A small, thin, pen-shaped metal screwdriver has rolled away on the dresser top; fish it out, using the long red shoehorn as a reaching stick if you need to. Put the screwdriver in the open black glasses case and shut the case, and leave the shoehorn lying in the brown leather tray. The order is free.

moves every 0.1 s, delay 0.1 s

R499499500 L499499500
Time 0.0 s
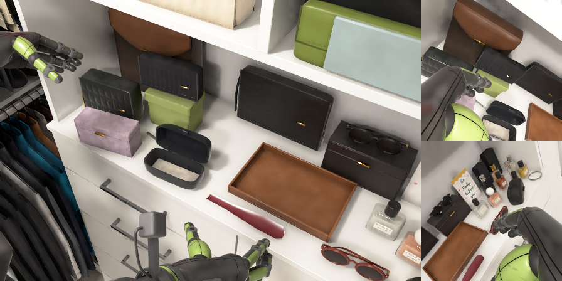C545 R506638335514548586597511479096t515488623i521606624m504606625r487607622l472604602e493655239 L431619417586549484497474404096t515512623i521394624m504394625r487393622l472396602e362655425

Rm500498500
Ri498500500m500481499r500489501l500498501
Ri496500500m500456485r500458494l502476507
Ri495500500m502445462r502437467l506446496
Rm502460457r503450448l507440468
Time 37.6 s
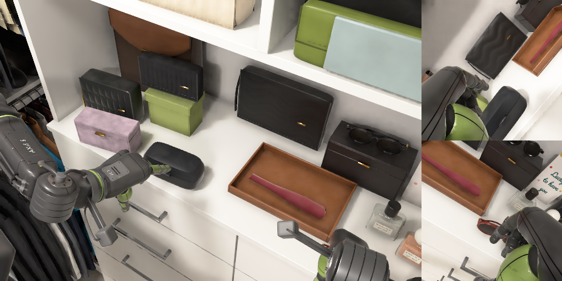C545 R551671340487599505553502584032t515514624i515580626m506544574r490540566l479539559e516663261 L468669384517590541429540442071t515512623i515396624m506457574r490460566l479461559e386635403

hold
hold
hold
hold
hold
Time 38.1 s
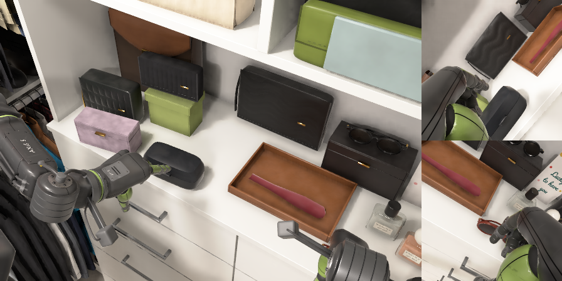C545 R551671340487599506553502584032t515514624i515580626m506544574r490540566l479539559e516663261 L468669384517590541429540442071t515512623i515396624m506457574r490460566l479461559e386635403

done
